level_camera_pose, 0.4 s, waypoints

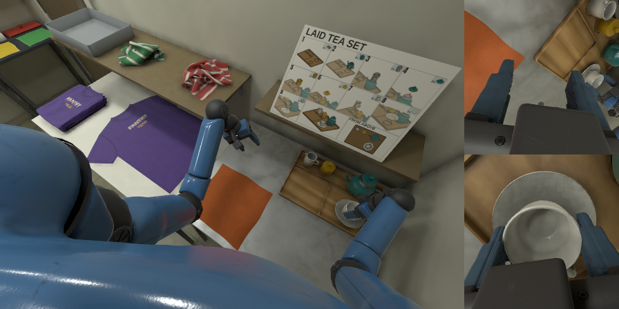R 523 821 242, -9 99 14, 85 0 52, 73. L 70 627 451, 53 85 2, 85 -53 4, 59. Base. Head 19 57. Camera 883, 0 84 54, 100 0 0
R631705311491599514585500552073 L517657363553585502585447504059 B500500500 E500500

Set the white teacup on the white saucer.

R631706310491599515585500552092 E499500
